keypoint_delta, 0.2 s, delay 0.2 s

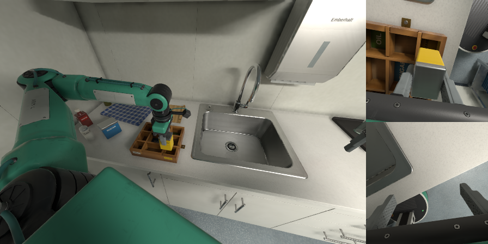R 610 341 213, 0 100 0, 87 0 -49, 110. L -78 420 351, -1 100 0, -20 0 -98, 42. Base. Camera 557, 0 68 74, 100 0 0

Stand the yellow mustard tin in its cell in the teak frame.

R499499500 L509510497505499508500500488 B500500500
